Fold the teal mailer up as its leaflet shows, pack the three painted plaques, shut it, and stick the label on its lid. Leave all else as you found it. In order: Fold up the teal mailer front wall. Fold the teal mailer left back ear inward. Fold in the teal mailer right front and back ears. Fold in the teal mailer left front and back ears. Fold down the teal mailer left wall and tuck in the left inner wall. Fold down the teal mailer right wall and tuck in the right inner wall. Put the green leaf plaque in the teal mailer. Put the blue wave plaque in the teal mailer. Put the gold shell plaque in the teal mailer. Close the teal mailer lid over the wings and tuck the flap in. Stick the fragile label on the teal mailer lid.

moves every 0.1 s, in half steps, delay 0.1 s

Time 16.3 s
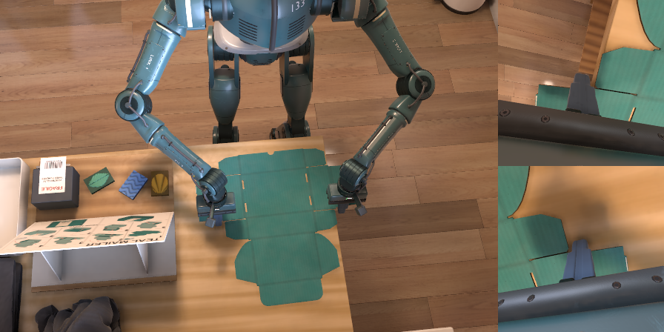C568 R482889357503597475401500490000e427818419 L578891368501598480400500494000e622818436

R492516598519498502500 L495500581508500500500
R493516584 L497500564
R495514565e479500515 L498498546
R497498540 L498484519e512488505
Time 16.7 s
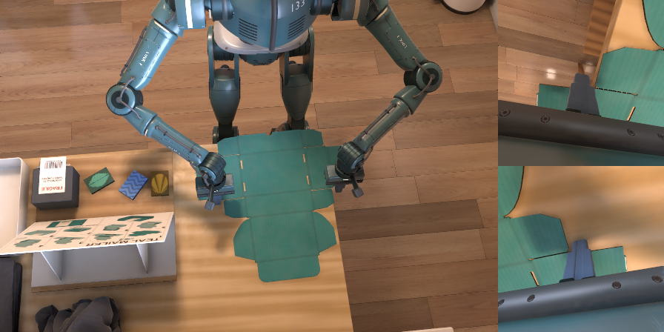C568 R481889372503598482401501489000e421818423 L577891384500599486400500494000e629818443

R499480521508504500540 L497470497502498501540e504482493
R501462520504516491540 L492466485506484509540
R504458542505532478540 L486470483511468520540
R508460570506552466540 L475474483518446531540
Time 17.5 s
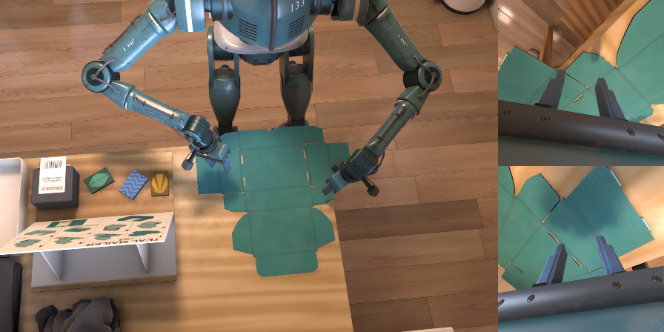C568 R485877399530594483417535544049e403816440 L568881381472596498427478436049e628818442

R541494595515556457500e474504562 L415506532534424531500
R546498590517556459500e484512555 L399514542536424529500
R551504585522554462500 L396518545535426527500
R561520576526552463500 L413520539528440522500
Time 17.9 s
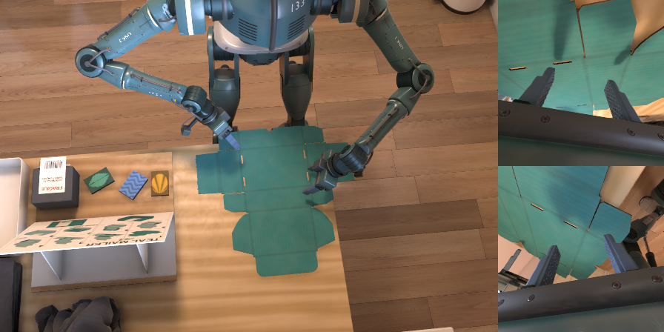C568 R494876419550583475457548576066e397817454 L548883389451587500480488403075e626825445

R562534563527550467500 L441524528520460516500
R540526538518532479500 L469530516510480508500
R513508511 L491532504
L500520500500500500500
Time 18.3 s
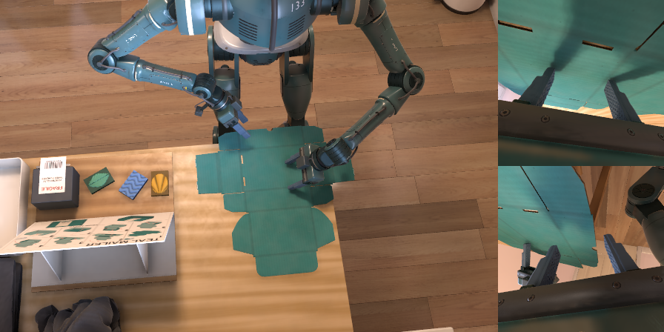C568 R505881431558576472491541591066e401829465 L537888394443582496506500400074e622832449

L502518501
hold
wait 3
R499502496
hold
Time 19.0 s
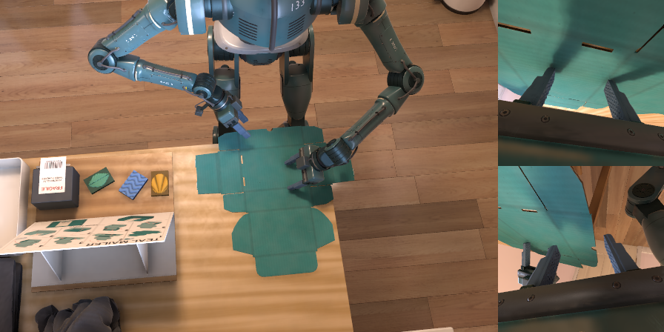C568 R505881431558576472490541591066e401829465 L537888394442581496506499400074e622833450

hold
hold
R515528484485500497500e519528526
R527552473472500496500e538554555
R525546476475500498500e538550555
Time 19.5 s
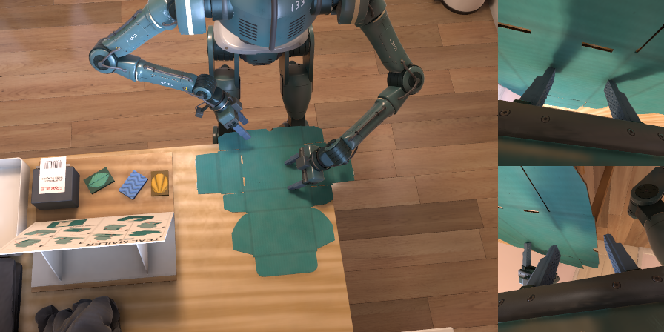C568 R506884429559575468490545589066e403832467 L537888394442581496506499400074e622833450

R516524480483500498500e528534541
R508500484e516518525
R501478487498502500494e504504507
R500462492
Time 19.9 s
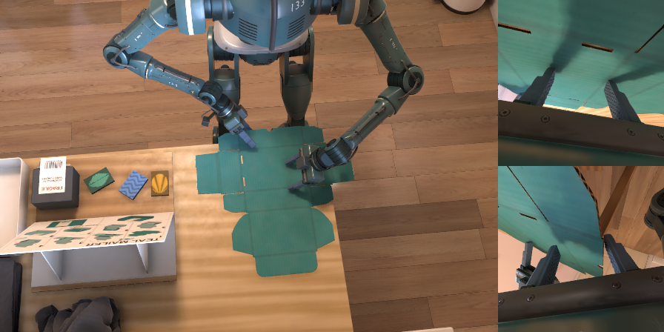C568 R510890425560569459491557582066e409840476 L537888394442581496506499400074e622833450

R500456492498500500484
R502458489
R505462485500500498480
R505472485 L503518503501502498500
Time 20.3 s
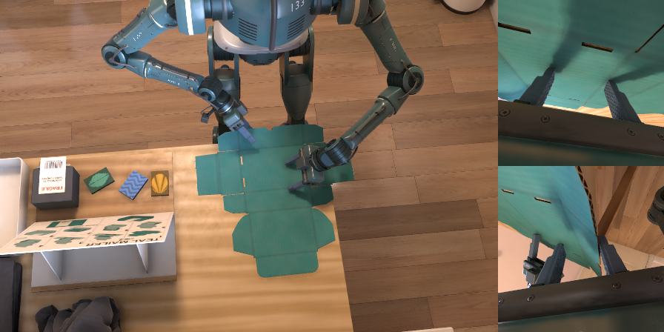C568 R510882424559569458491557582048e408839475 L537888394442581495507500400074e622833449

R505484485500500498480
R504518489
R504548491500500500490
R501540494
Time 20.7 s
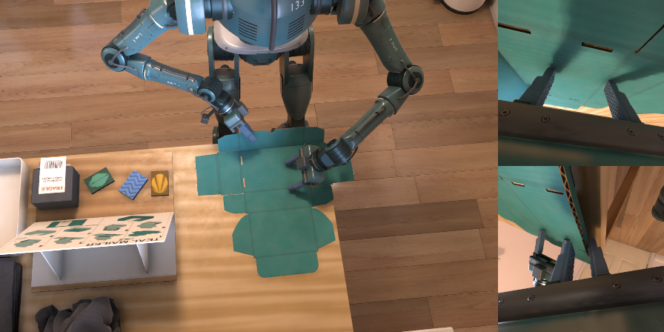C568 R510880421560569459491557581020e408839473 L537888394442581495507499400074e622833450

R499516496500502500484e500500498 L502516500501502498486
L500504475501500498500
R501498496502500500500 L507492441501500498472
R500476498517500502500 L531490398
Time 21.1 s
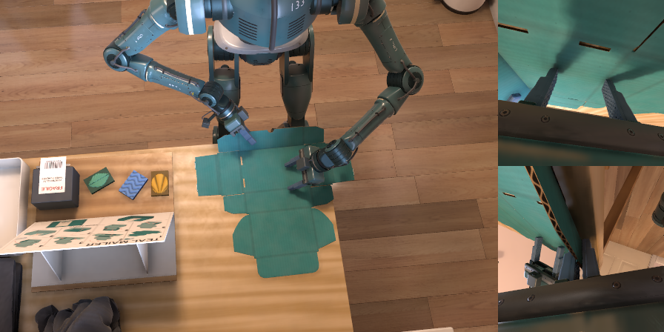C568 R511884420560568457491558581003e409840473 L537888392442581495508500400060e621833449

R501446496531500503500 L556496374500500500488
R502428481546500503500 L549508410
R503422469555498506500 L527518465
R505416452557498507500 L512518491
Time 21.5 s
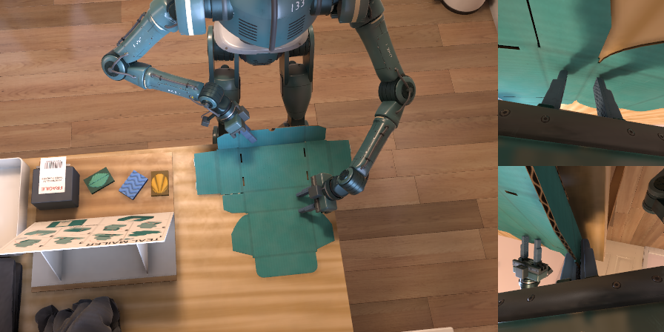C568 R511874418558577472491540591003e410838462 L545887370442581496508500400040e613830438

R508416437555500506500
R509424424548500505500 L510516498501500496500
R512438419538500505500 L508514498505500497500
R512456419530500503500 L508512498514500499500
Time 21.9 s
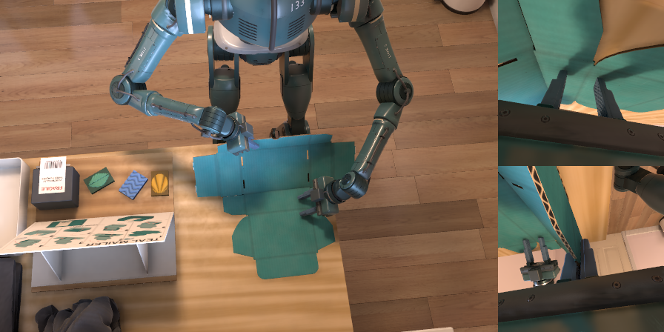C568 R512856404555584506489500599003e420833437 L546888369441581497508501400041e611830437

R511470417523500503500 L506508501522500499500
R510486422519502504500 L504506501525500500500
R510496428517502504500 L502506501525500500500
R510504436515502503500 L502506501522500499500
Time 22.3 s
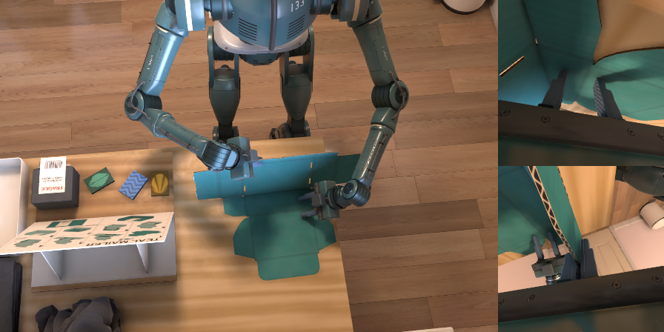C568 R514847387553582524488479597003e433827422 L546887368441580508507515401039e606828432

R507510445513502503500 L502506501520500499500
R506512457509502502500 L517492492
R505514468504502501500 L538474479501500498500
R504516466502502501500 L570460467493500497500
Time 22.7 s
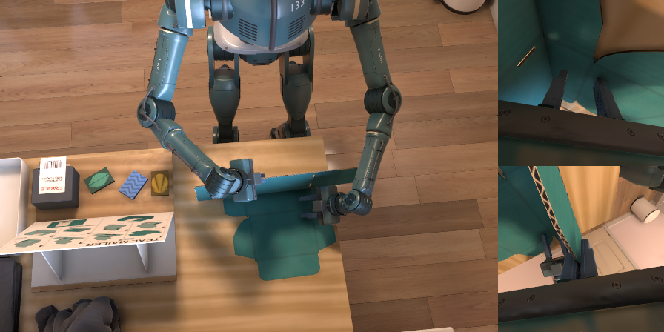C568 R515847375551579534488468594003e443822414 L548886367440578518507527404040e601825428

R504520458504502501500 L596454463487500499500
R505526452507502503500 L607446464483500498500e552462502
R505530450507502503500 L600436470479500499500e562464510
R504534456505502503500 L577446480481500498500
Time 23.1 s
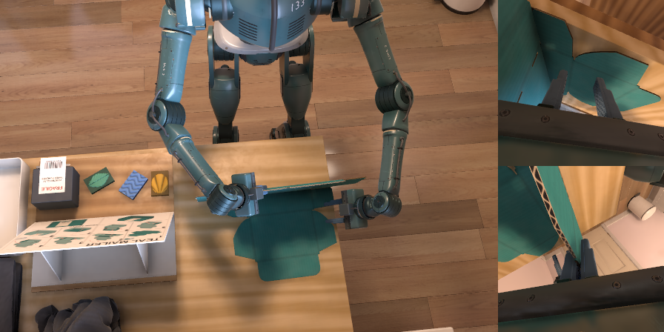C568 R517848367551577538488462592003e451817410 L567875359441580511508519402040e609818427

R503536462502502501500 L558468486485500497500
R499524494 L533486490491500498500
R494504536 L511496495
R489492566
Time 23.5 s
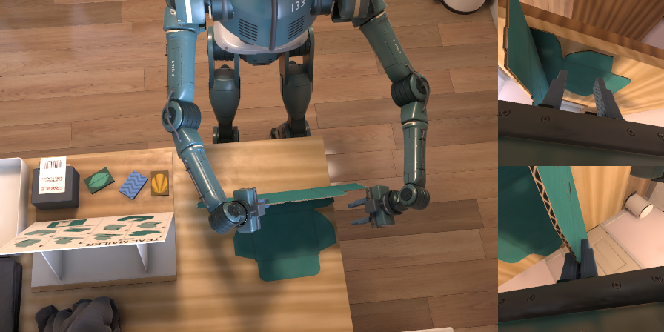C568 R517850360551576541489459590003e459811406 L580867355442582501508507401040e617814430

R488494589e419554540
R486500604502502501500
R485514612507500503500
R487528610509500502500 L500500502499500502540
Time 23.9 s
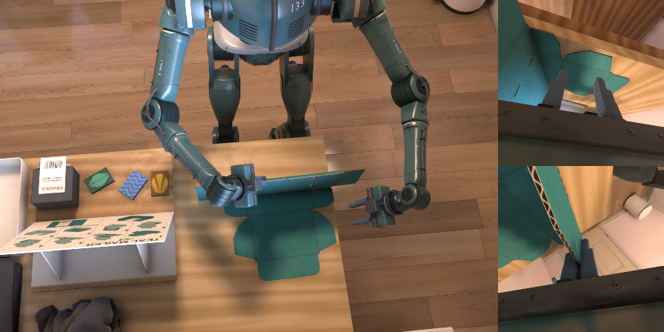C568 R515847378551576540490460591003e443822414 L580867355442582501508507401040e617814430

R489548601513500501500 L501506506497500507500
R489566591515498503500 L500514510496500511500
R491584574517498502500 L500522516494500518500
R494596555519500504500 L501528522492500527500
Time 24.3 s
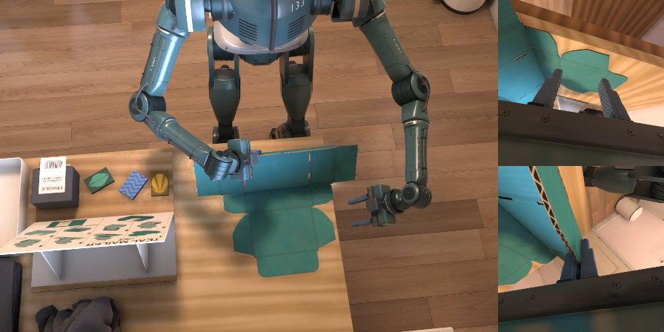C568 R513855399550573546490453587003e433832426 L580868357438579500508506400059e618816432

R496600536521500503500 L501532529491498531500
R498596519523500503500 L501530531491498533500
R501584504526500504500 L503528528493498530500
R501568496526500504500 L502524524494500528500
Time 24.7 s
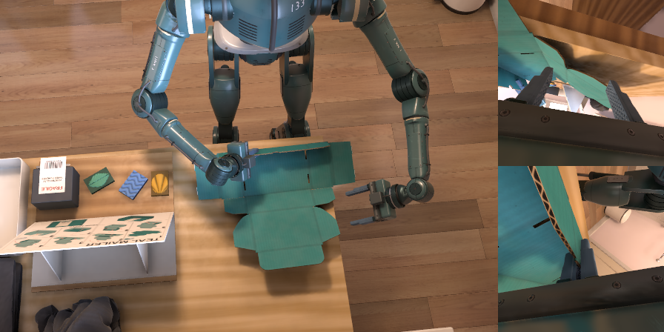C568 R512875408549566557491439579003e435839432 L580874363422563495508501400080e621824440

R501540494521500503500 L497520521495500524500
R499516496517500502500 L491516521497500521500
L487512522498500519500
L484510518500500516500
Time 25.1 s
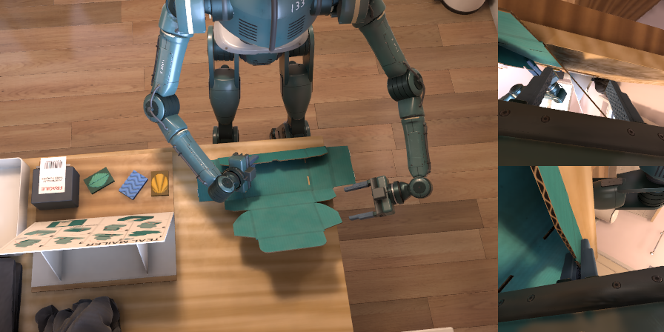C568 R512885407547557567492427567003e443840430 L580879368412547493508499400080e619830443

L479510517500500516500
L479508515499500515500
L488504509500500508500
hold
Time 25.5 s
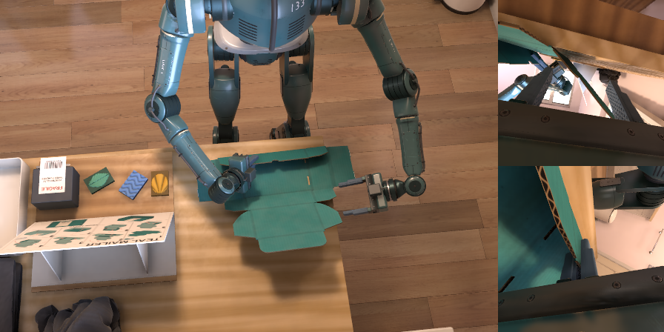C568 R512885407547556568492426567003e443840430 L575881372407535492508500400080e617834446

L500500500
hold
L490504502500500500497
R500500502492500500500 L453514511500496500500e504514526
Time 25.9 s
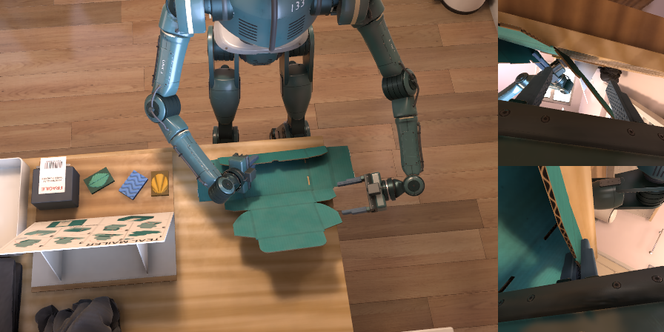C568 R512885407547556568492426567003e443840430 L575881372406534493508500400080e617834446

R499498504479502499500 L415522516500492500500
R497496507466502496500 L400518505
R498496509458500496500 L410508493500498500485
R498496511452500495500 L446502498
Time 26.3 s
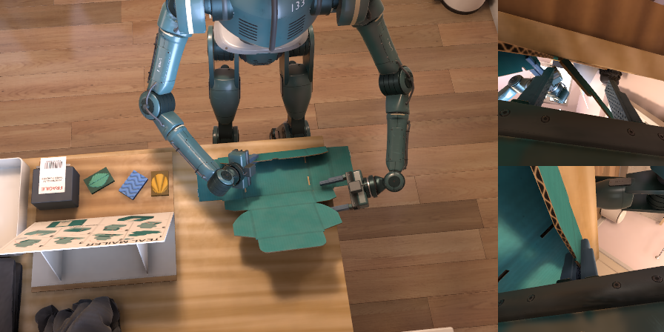C568 R512884407549565558491437577003e437841433 L559884374407534489512500401077e615839451

R497496513450500495500 L482498510502500500479
R497498513447502494500 L500496516
R497498513447502494500 L500496518500500500479
R498500511453502495500 L498498519
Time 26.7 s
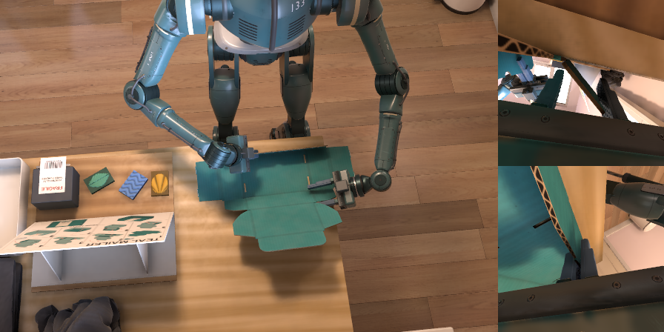C568 R512883410552580530489472595003e426841442 L552884376407534489512500401048e614841452

R498500509460502495500 L497500521500500500477
R500502508466502496500 L498498519500500500500
R499502506473502498500e477494526 L498496517500502500489
R499502504485502499500 L499498513
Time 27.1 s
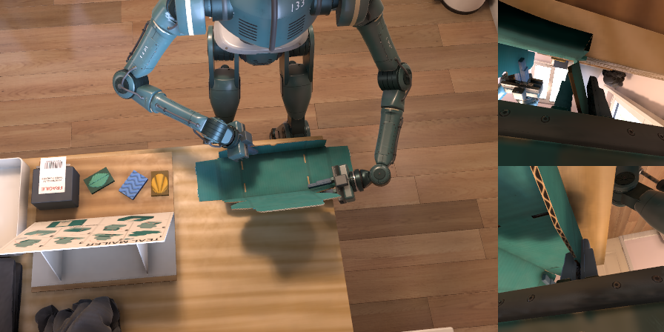C568 R511882412555584503488504599003e418840450 L552883380407534489512500401017e617841457

L499498506500500500486
hold
L499500502
hold
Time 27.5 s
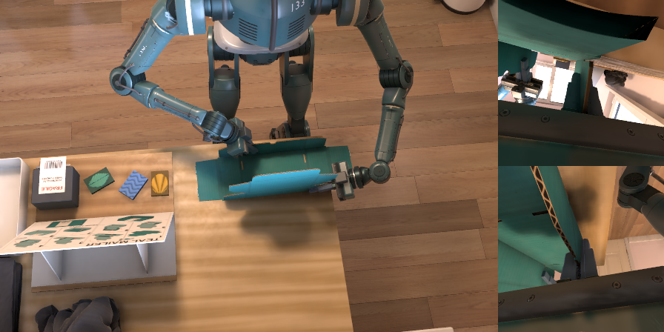C568 R511882413555583498489511599003e416839452 L551882382407534489511500401003e618841458

R500500500500500500512
hold
hold
R500500500
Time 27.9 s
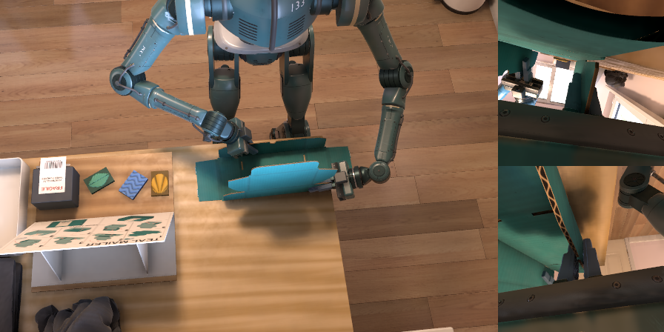C568 R511882413555583498488511599013e416839452 L551882382407534489512500401003e618841458

R494500499504502499540
R468500495511500493540
R440502491518498488540
R425502489517500486533
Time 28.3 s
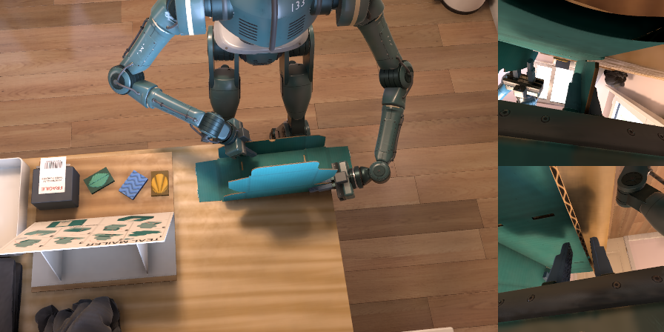C568 R508883412557582501489507599032e414838453 L551882382407534489512500401003e618841458

R422504490511500487500
R422510492505500486500
R431512494501500485500
R460508497
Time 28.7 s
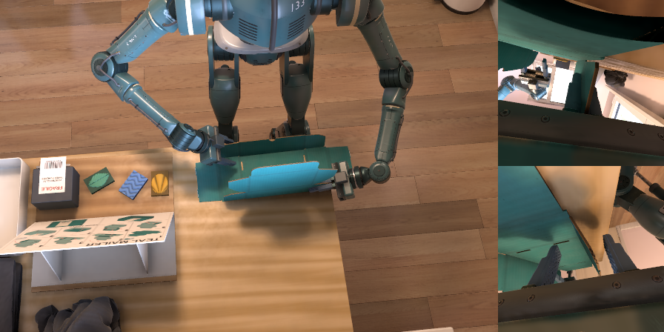C568 R491884410565575508489499599065e403829458 L551882382407534489512500401003e618841458

hold
hold
hold
hold
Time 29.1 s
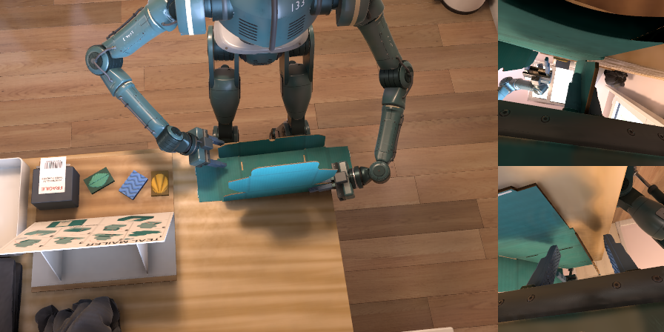C568 R486885410568573508489500599065e401827461 L551882382407534489512500401003e618841458

hold
R503500503
hold
hold
R498500492498502499540
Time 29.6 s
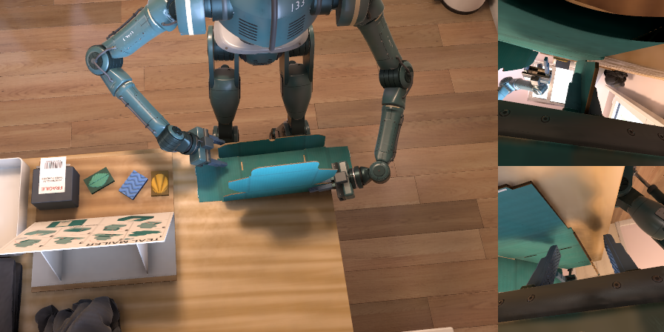C568 R487885410568573508489500599065e401827461 L551882381407534489512500401003e618841458

R490498459483514498540
R484496426469526497540
R490490424467528498534
R500482438470526497500
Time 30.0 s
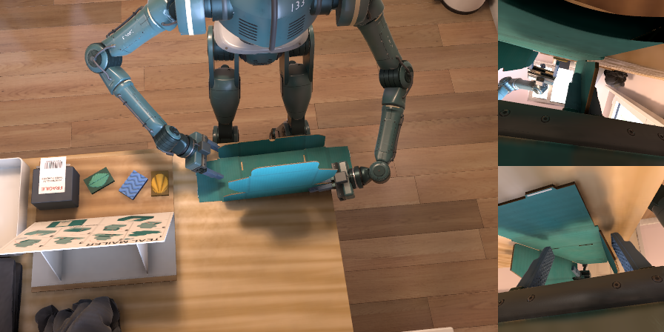C568 R484884399569571488502516599090e400827462 L551882382407534489512500401003e618841458

R508476449474524496500
R514474456479522497500
R523478468485516497500
R529482477491510498500
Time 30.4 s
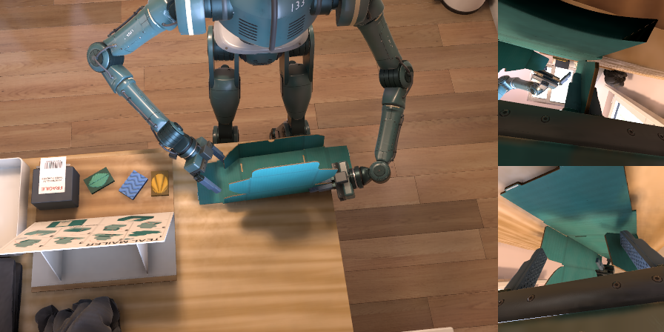C568 R487879389566566464518533593110e401829464 L551882381407534489512500401003e618841458

R531490474502498500500
R530498470515486501500
R513510476531470501500e540518435
R494516491546456502500e548512423
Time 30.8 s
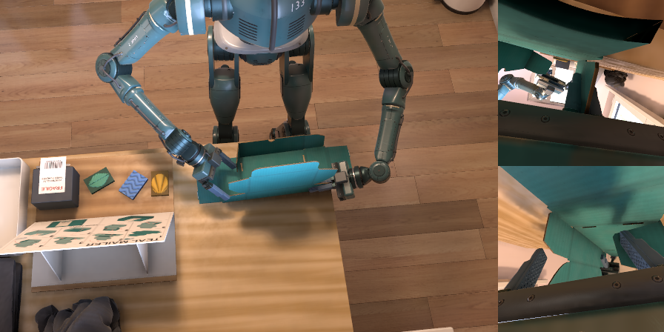C568 R493878383568568471513527595110e407833458 L551882382407534489512500401003e618841458

R480516501554448502500
R471516507554446504500
R469510526544454504500
R471506544530470503500
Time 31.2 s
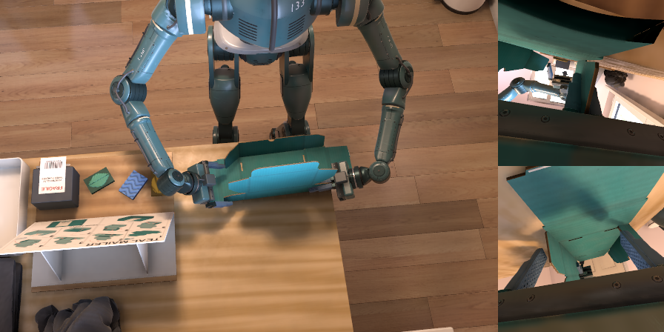C568 R488881383568569526475488596110e419834439 L551882381407534489512501401003e618841458

R484506553513486503500
R500504551500500502500
R519506539485516499500
R533506519473528498487
